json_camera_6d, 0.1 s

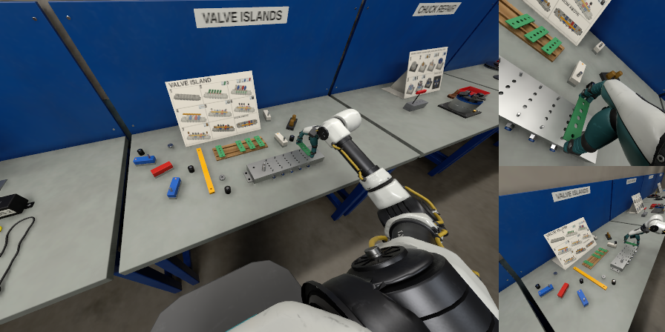R 251 -80 742, -2 66 75, -38 -70 61, 80, tips 15 -1 125, 24 95 127, 6 94 125, -10 43 56, -22 42 51. Base. Head -23 46. Camera 571, 1 -67 -74
{"arm": {"position": [0.251, -0.080, 0.742], "rotation": [-0.925, 0.274, -0.262, -0.379, -0.698, 0.608], "gripper": 0.080, "thumb": [0.015, -0.001, 0.125], "index": [0.024, 0.095, 0.127], "middle": [0.006, 0.094, 0.125], "ring": [-0.010, 0.043, 0.056], "little": [-0.022, 0.042, 0.051]}, "base": [0.000, 0.000, 0.000], "head": [-0.402, 0.795]}

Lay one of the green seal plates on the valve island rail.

{"arm": {"position": [0.252, -0.069, 0.754], "rotation": [-0.926, 0.275, -0.260, -0.378, -0.698, 0.608], "gripper": 0.066, "thumb": [0.015, 0.007, 0.126], "index": [0.024, 0.094, 0.127], "middle": [0.006, 0.086, 0.125], "ring": [-0.010, 0.043, 0.056], "little": [-0.021, 0.042, 0.051]}, "base": [0.000, 0.000, 0.000], "head": [-0.401, 0.795]}
